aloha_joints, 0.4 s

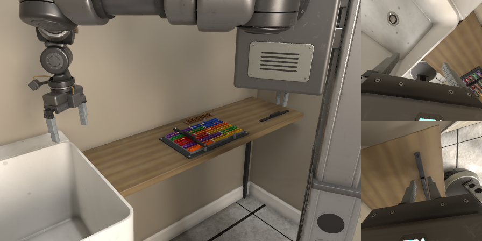R joints 48 92 -133 82 -5 10 29, 79 -723 55, 0 0 -100, -85 52 0, 30. L joints 92 15 -112 70 -70 9 147, 608 176 226, 0 0 -100, 0 -100 0, 110. Torso joints 845. Base. Camera -1 778 597, 36 -84 -41, -92 -38 -2
[1.602, 0.259, -1.958, 1.230, -1.221, 0.153, 2.563, 1.00, 0.836, 1.608, -2.324, 1.423, -0.082, 0.173, 0.506, 0.27, 0.845, 0.000, 0.000, 0.000]

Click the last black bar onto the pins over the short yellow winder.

[1.603, 0.259, -1.958, 1.232, -1.221, 0.152, 2.564, 1.00, 0.780, 1.538, -2.376, 1.356, 0.029, 0.189, 0.578, 0.27, 0.845, 0.000, 0.000, 0.000]
